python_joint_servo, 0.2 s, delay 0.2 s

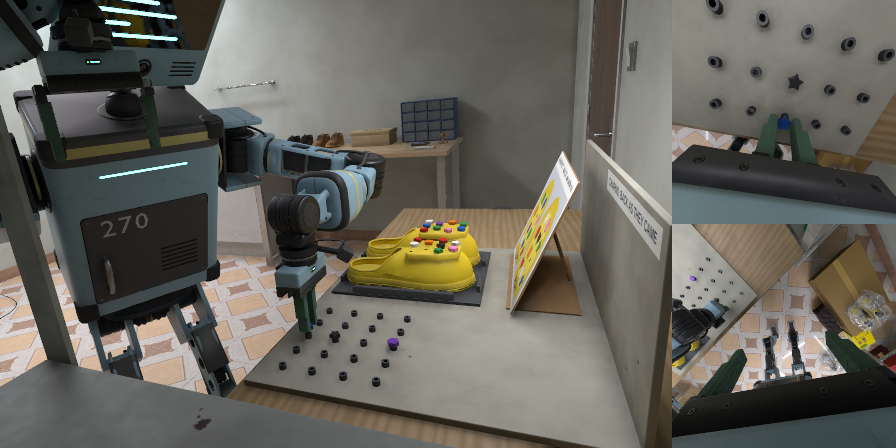R joints 139 26 -72 95 -63 114 -101, 419 -107 407, 0 0 -100, 0 -100 0, 110. L joints 98 37 -85 109 -104 89 -80, 459 149 45, 1 -1 -100, 48 -88 1, 19. Torso joints 426. Base. Camera 1091 -239 440, -77 58 -28, 62 78 -10
right.servo_j([2.422, 0.449, -1.261, 1.662, -1.108, 1.996, -1.766])
right.gripper.move(0.110)
left.servo_j([1.710, 0.654, -1.477, 1.901, -1.819, 1.558, -1.399])
left.gripper.move(0.019)
torso.move(0.426)
base.move(0.000, 0.000, 0.000)

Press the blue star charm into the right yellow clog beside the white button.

left.servo_j([1.768, 0.816, -1.414, 1.957, -1.724, 1.610, -1.512])
left.gripper.move(0.000)
